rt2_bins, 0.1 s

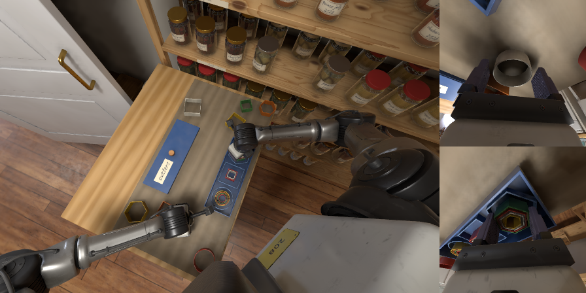R 307 -246 52, 0 0 -100, -8 -100 0, 56. L 259 86 44, 0 0 -100, -82 57 0, 81. Base. Camera 199 -35 795, 23 -21 -95, -67 -74 0

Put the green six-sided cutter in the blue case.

0 128 128 128 128 128 128 62 128 128 128 128 128 128 115 128 128 128
